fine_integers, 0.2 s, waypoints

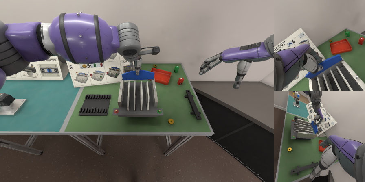R 446 -304 236, 0 0 -100, 65 76 0, 96, tips 15 -12 123, 21 106 124, 4 106 125, -13 107 122. L 561 -5 173, -1 -7 -100, -100 1 1, 1, tips 15 -40 124, 23 -55 125, 7 -55 125, -10 -43 56. Base. Head 0 50. Camera 159 0 503, 64 0 -76, 0 -100 0
44593,-30379,23629,-10822,-29487,-59,9600,1495,-1205,12306,2110,10565,12424,396,10633,12532,-1253,10669,12162,56065,-463,17344,21725,-21892,598,66,1488,-3970,12403,2344,-5545,12519,655,-5527,12533,-1000,-4304,5579,0,0,0,-14,8703

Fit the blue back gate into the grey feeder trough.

44562,-30395,23618,-10822,-29485,-58,9600,1492,-1200,12307,2112,10562,12425,393,10631,12533,-1256,10666,12164,55923,-139,17094,21635,-21975,595,0,1652,-5887,11621,2157,-4594,12153,553,-4471,11984,-999,-4312,5581,3,-1,0,-20,8697
